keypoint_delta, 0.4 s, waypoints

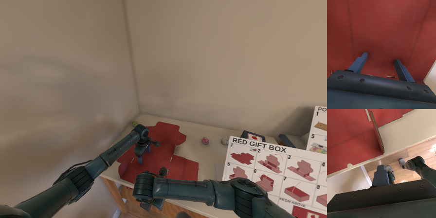R -40 582 200, 9 98 18, 90 0 -44, 0. L -116 602 423, 0 100 0, -43 0 -90, 77. Base. Camera 1397, 0 52 85, 100 0 0

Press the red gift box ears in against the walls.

R477501501505500499503500496 L495514503488500503509500502 B500500500
